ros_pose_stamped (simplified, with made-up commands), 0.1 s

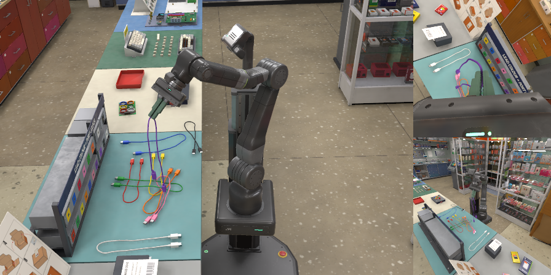R 249 -326 440, 39 -58 -71, -36 -81 46, 3. Base. Camera 1596 -13 1228, -83 -8 -54, -8 100 -3
pose: {position: {x: 0.2489, y: -0.3264, z: 0.4397}, orientation: {x: 0.918, y: -0.121, z: 0.252, w: 0.283}}
gripper: {position: 0.0034}
base: {forward: 0.0000, left: 0.0000, turn_left: 0.000}

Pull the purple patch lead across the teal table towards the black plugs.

pose: {position: {x: 0.2525, y: -0.3268, z: 0.4487}, orientation: {x: 0.912, y: -0.117, z: 0.262, w: 0.293}}
gripper: {position: 0.0004}
base: {forward: -0.0001, left: 0.0000, turn_left: 0.000}
